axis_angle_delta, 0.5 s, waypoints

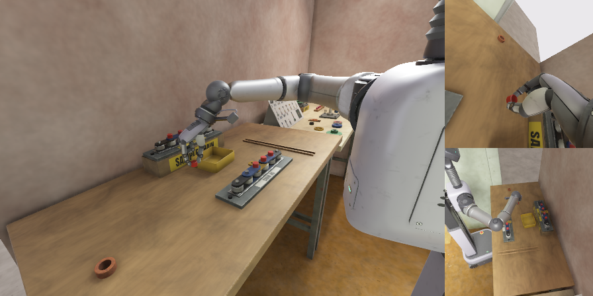R 485 -118 96, 0 0 -100, 62 78 0, 6, tips 13 26 105, 14 52 106, 5 37 52, -8 36 47. Base. Camera 182 312 340, 41 -83 -38, -91 -42 -6

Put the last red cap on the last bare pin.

position: -12.0 -5.0 0.0; rotation: 0.00 0.03 1.00 20.0; gripper: 0.0; thumb: 0.2 1.3 -0.4; index: 0.2 -1.3 -0.4; middle: 0.0 0.0 0.1; ring: 0.0 -0.1 0.1
base: 0.0 0.0 0.0
